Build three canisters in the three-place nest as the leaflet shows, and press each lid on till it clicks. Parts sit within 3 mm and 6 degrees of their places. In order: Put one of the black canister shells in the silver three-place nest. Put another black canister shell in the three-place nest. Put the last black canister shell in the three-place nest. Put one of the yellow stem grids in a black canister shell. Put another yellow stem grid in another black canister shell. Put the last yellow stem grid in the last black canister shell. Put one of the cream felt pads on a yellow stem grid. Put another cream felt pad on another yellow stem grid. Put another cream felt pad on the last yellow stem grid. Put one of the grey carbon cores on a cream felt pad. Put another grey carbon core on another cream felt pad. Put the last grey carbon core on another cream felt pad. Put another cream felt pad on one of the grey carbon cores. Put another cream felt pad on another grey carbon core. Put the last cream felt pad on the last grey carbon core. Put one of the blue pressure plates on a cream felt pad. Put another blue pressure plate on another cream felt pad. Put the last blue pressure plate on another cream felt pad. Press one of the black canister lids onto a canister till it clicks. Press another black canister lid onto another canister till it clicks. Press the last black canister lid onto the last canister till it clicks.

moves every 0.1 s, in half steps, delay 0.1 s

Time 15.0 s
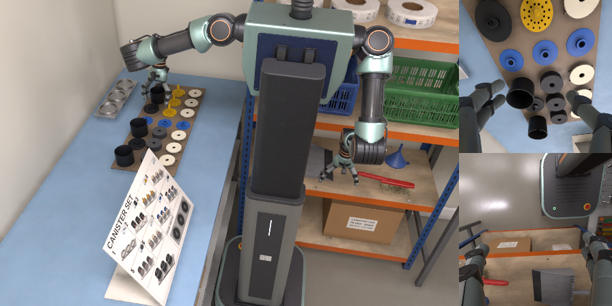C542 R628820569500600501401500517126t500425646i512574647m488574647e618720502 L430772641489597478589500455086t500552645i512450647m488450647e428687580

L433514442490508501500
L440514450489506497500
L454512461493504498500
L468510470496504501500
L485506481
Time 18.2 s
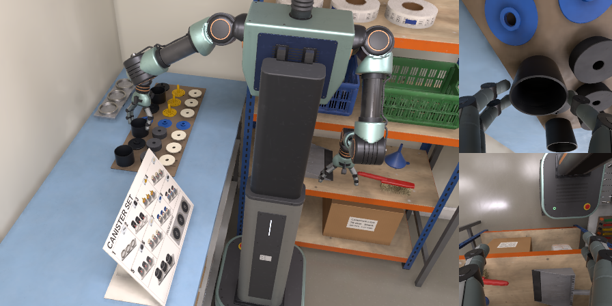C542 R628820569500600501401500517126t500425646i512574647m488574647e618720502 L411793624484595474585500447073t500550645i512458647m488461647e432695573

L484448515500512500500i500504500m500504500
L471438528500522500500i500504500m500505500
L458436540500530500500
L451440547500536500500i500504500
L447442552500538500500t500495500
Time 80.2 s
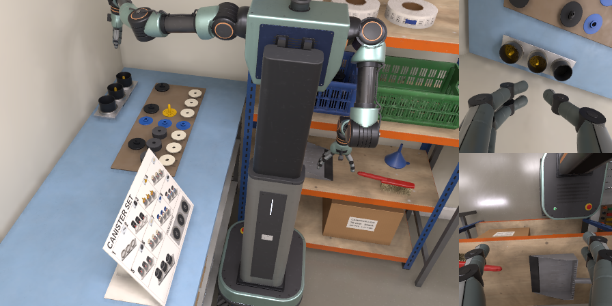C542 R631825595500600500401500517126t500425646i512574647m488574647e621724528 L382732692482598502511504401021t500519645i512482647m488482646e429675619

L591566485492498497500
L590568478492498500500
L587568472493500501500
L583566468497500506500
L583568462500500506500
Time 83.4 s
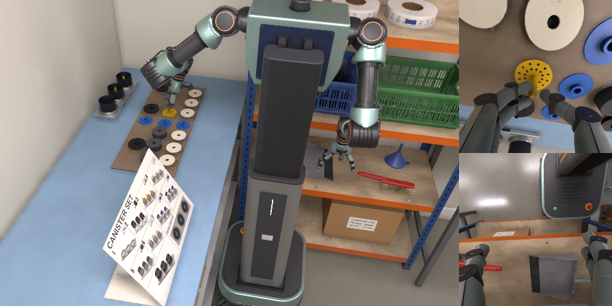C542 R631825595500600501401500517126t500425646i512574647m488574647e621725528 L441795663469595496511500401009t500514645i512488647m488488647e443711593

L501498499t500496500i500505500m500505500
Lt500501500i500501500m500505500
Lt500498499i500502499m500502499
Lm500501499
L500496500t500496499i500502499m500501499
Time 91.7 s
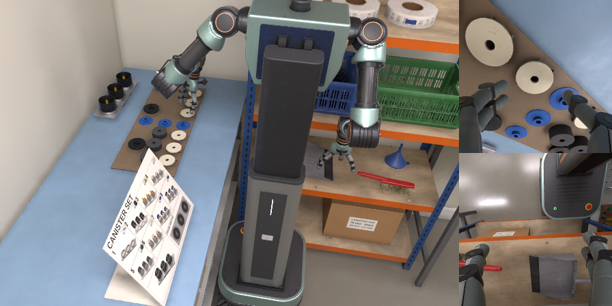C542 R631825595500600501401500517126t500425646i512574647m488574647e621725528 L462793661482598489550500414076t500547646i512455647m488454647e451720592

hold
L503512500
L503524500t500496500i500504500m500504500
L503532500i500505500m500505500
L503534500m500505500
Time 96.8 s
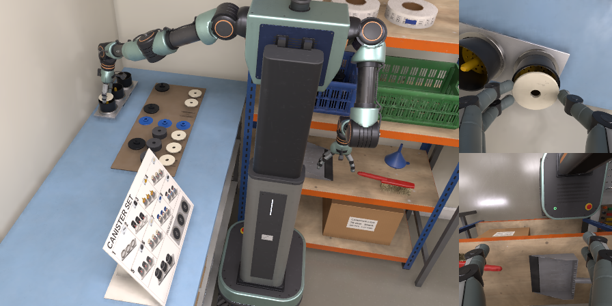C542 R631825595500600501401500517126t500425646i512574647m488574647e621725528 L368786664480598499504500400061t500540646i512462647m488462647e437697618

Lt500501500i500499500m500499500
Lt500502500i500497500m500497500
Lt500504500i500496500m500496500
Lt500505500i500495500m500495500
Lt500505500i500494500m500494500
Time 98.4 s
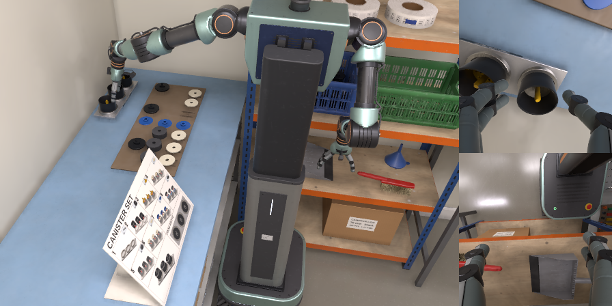C542 R631825595500600501401500517126t500425646i512574647m488574647e621725528 L380784667477597498509500400076t500547646i512454647m488454647e433693609

L615502495499486501500
L613502488499486501500
L612504478500484500500
L611504468500484500500
L607506458499482501500
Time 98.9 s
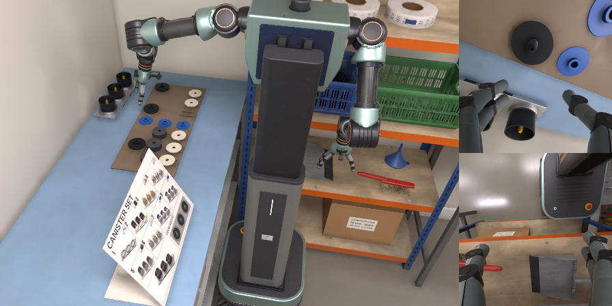C542 R631825595500600501401500517126t500425646i512574647m488574647e621725528 L410785663476597495522500402076t500547646i512454647m488454647e427680604

L600506451497482503500
L594508442499484501500
L592508434500484503500
L588510424500484503500
L581510419499484501500
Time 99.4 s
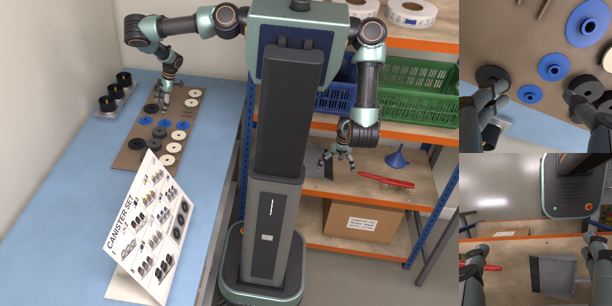C542 R631825595500600501401500517126t500425646i512574647m488574647e621725528 L436788649474596490536500407076t500547646i512454647m488454647e426675604

L574512412497484503500
L564512411497486503500
L554512412499488501500
L541510422499490501500
L529512438499492501500
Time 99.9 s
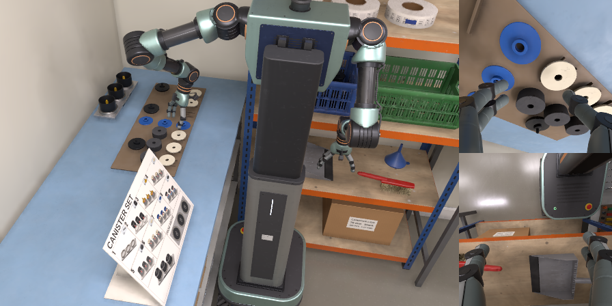C542 R631825595500600501401500517126t500425646i512574647m488574647e621725528 L453791626474595486547500412076t500547646i512454647m488454647e429684589

L519512457499494501500
L510506476
hold
hold
hold
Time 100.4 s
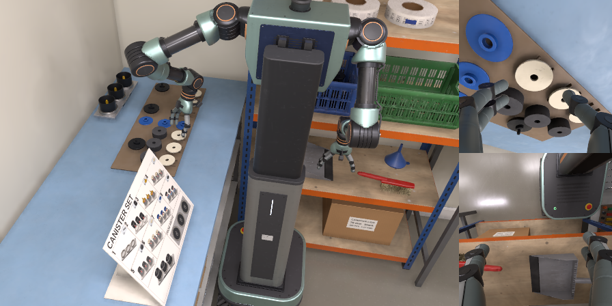C542 R631825595500600501401500517126t500425646i512574647m488574647e621725528 L456793618473595484551500414076t500547646i512454647m488454647e432689579

hold
hold
L500500500
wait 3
L501512501
L501526501t500496500i500504500m500504500
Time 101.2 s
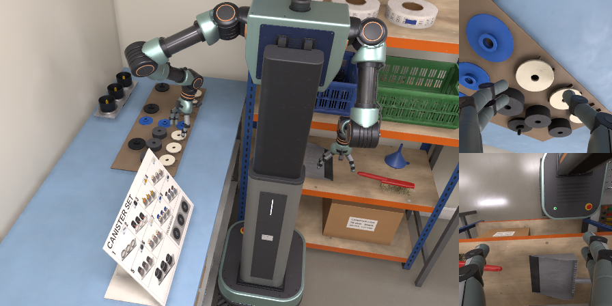C542 R631825595500600501401500517126t500425646i512574647m488574647e621725528 L456793618473595484551500414076t500547646i512454647m488454647e432689579

L501534499t500495500m500505500
L501534499i500505500
L503526500t500496500i500505500m500505500
L503516500t500496500i500505500m500505500
L501508501t500495500i500505500m500505500
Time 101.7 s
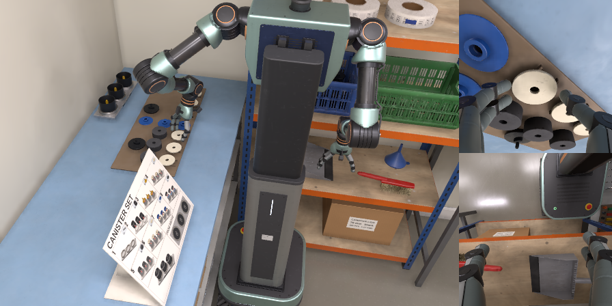C542 R631825595500600501401500517126t500425646i512574647m488574647e621725528 L456801618474595484551500414067t500542646i512459647m488459647e441701570

Lt500495500i500505500m500505500
Lt500500499i500505500m500505500
L501502499t500499500i500501500m500501500
Lt500497500i500502500m500501500
hold
L503498500
L501488504
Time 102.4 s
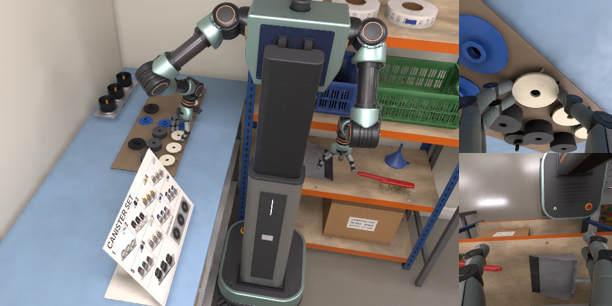C542 R631825595500600501401500517126t500425646i512574647m488574647e621725528 L456802618473595485551501414060t500539646i512461646m488463647e442702569

L500474514500504500500t500498499
L499464537500510500500
L498458558499514499500
L493452576499518499500
L487446587500522500500
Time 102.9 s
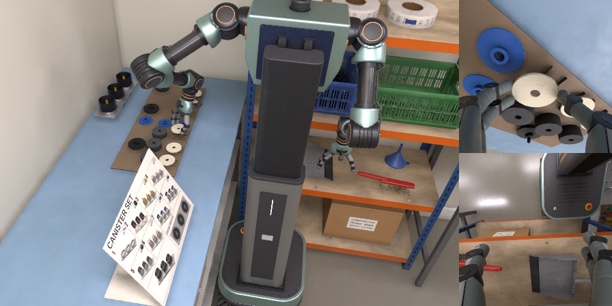C542 R631825595500600501401500517126t500425646i512574647m488574647e621725528 L455796625473595486545500411060t500539645i512461647m488463647e437697576

L483444592500524500500
L479444590500526500500
L473444590501526501500
L469442589501526501500
L466444586497524500500
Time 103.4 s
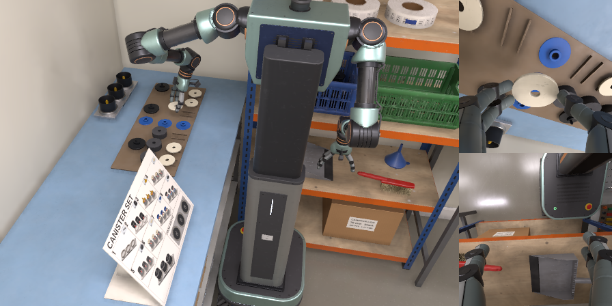C542 R631825595500600501401500517126t500425646i512574647m488574647e621725528 L451783647471595492526500404060t500539645i512461647m488463647e429686597

L462442587496526499500
L457442585494526497500
L452442583494526497500
L449442580497526497500
L443442577500528500500
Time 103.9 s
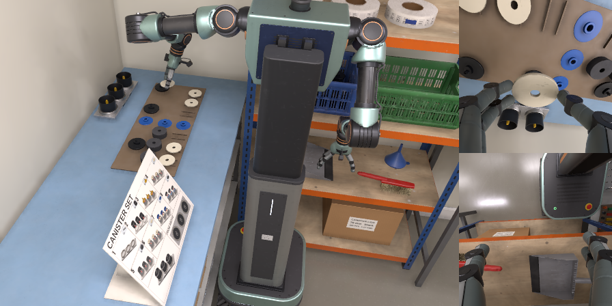C542 R631825595500600501401500517126t500425646i512574647m488574647e621725528 L439766672471596496501496400060t500539645i512461647m488463647e427676609

L441444574503528500500
L441446568503528500500
L437444567506530503500
L434444564510530504500
L428444561507530504500
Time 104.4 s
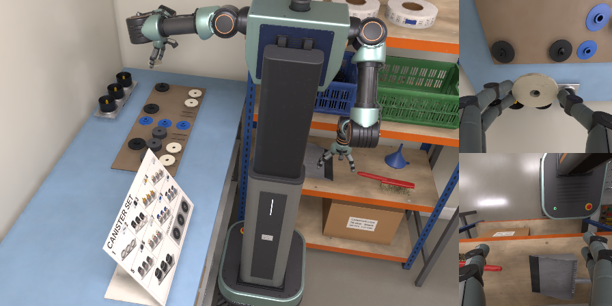C542 R631825595500600501401500517126t500425646i512574647m488574647e621725528 L422752692472596505476497403060t500539645i512461647m488463647e428677613

L424444559504528504500
L421448557503528503500
L420450552501526501500
L423452547501524501500
L426456541500524503500
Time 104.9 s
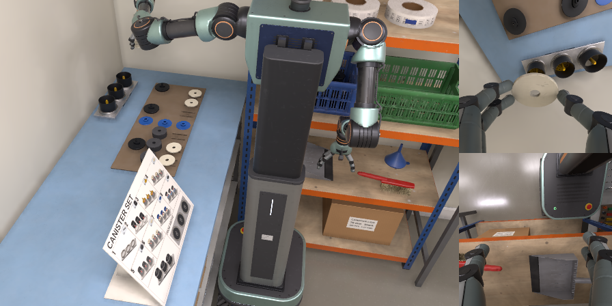C542 R631825595500600501401500517126t500425646i512574647m488574647e621724528 L401738708473595515452501412060t500539645i512461647m488463647e433686621

L430460531500522503500
L437468524500518503500
L443472519501514504500
L453480515501512504500
L466486508500510503500
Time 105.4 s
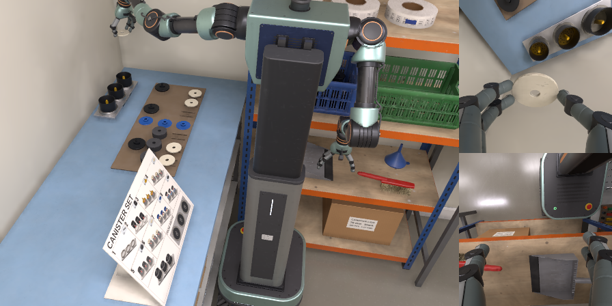C542 R631825595500600500401500517126t500425646i512574647m488574647e621725528 L383729717477595520437501422060t500539645i512461647m488463647e442684640

L486494503
hold
L500496497
hold
L500498497
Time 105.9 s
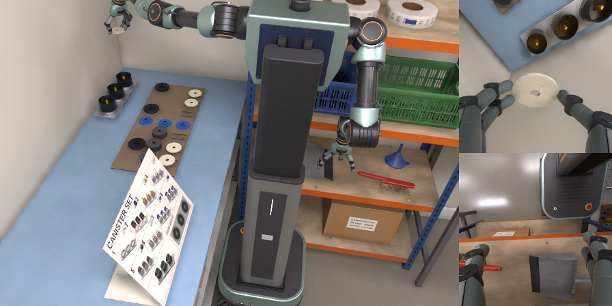C542 R631825595500600500401500517126t500425646i512574647m488574647e621725528 L378728718477595521433500426060t500539645i512461647m488463647e444678646

R501508499e500508500 L503504497e500508500
R501518499e500520500 L503514497e499520499
R501528499e499530499 L503526497e499532499
R501538499e499538499 L500536497e500538500
R500548497e499544501 L501544496e500544500
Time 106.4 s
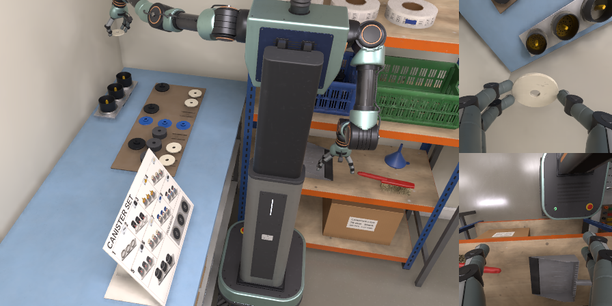C542 R631829595500600501401500517126t500425646i512574647m488574647e621728528 L378731718476595521433500425060t500539645i512461647m488463647e444682646

R501552499e499546504 L503550497e500546500
R501552499e499546504 L503548497e501546501
R501546499e499544501 L503542497e501544501
R500542497e499542499 L503538497e500542500
R501542496e500542500 L503540497e500542500
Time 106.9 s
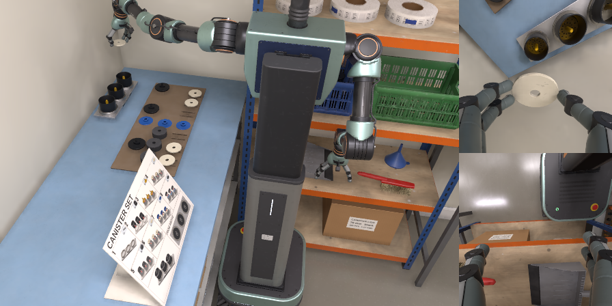C542 R631841595500600501401500517126t500425646i512574647m488574647e621740529 L378743718476595521434500425060t500539645i512461647m488463647e444693646

R503538497e500540500 L501536496e500540500
R501538499e500542500 L501536496e500540500
R500538500e499542499 L501536499e500540500
R500542497e499544499 L503540497e500542500
R501544499e500542500 L503540497e500544500
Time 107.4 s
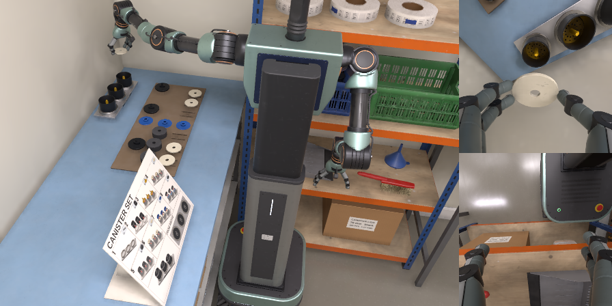C542 R631853595500600501401500517126t500425646i512574647m488574647e621751529 L378756718476595521434500425060t500539645i512461647m488463647e444705646

R501542499e500542500 L501540496e500542500
R501542499e500542500 L501538496e500542500
R501540499e499542499 L503538497e500542500
R501540499e500540500 L501536499e500540500
R501540499e500542500 L501538499e501540501
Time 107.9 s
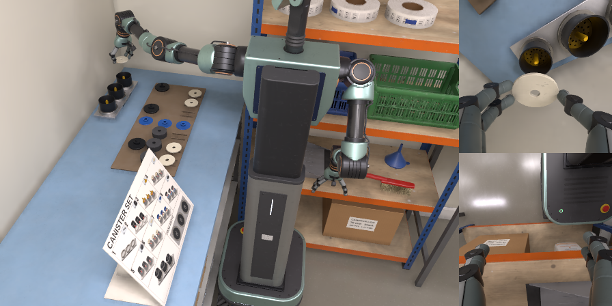C542 R631863595500600501401500517126t500425646i512574647m488574647e621763529 L378766718476595521433500425060t500539645i512461647m488463647e444716646

R501540499e500542500 L501538499e500540500
R500542497e499542499 L503540497e500544500
R500536497e500540497 L503532497e499542499
R501526499e500536494 L501524496e499536499
R501514499e501522496 L501512496e500522500
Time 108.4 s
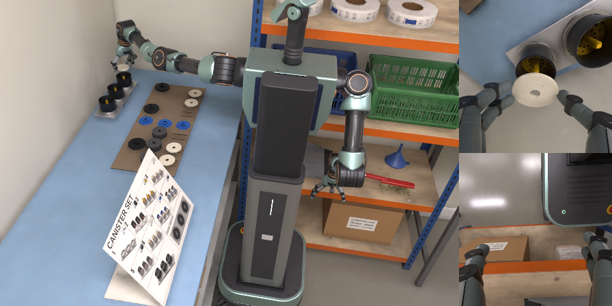C542 R631875595500600500401500517126t500425646i512574647m488574647e621774529 L378778718476595521433500425060t500539645i512461647m488463647e444727646

hold
hold
L499506499
L499516499
L500520500
